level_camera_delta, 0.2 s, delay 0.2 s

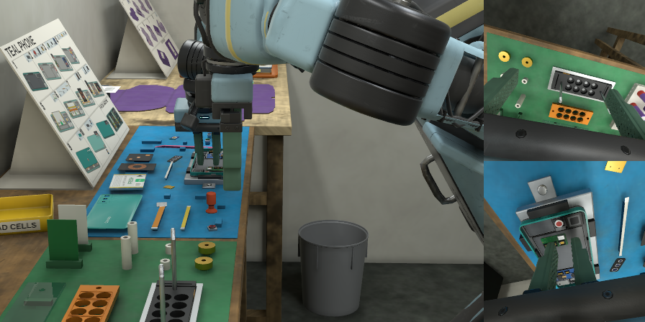R -66 438 1446, 2 95 31, -100 0 6, 19. L -13 296 943, -1 100 1, 0 1 -100, 110. Base. Camera 477, 0 29 96, 100 0 0

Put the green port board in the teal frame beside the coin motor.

R501508501499499500500 B500500500
